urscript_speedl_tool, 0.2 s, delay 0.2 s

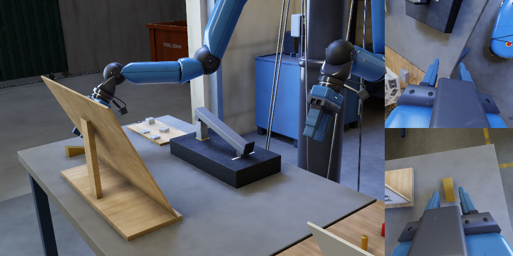R -381 430 1272, -50 77 -40, -62 0 78, 48. L 305 387 1042, -35 89 -28, 64 45 63, 48. Base. Camera 494, -2 32 95, 100 5 0

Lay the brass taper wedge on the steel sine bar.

speedl(in_tool([0.000, 0.000, 0.000, 0.00, 0.00, 0.00]), a=5) # right
rq_move(125) # right
speedl(in_tool([-0.005, 0.004, 0.003, 0.02, -0.02, 0.02]), a=5) # left
rq_move(125) # left
set_base([0.000, 0.000, 0.00])
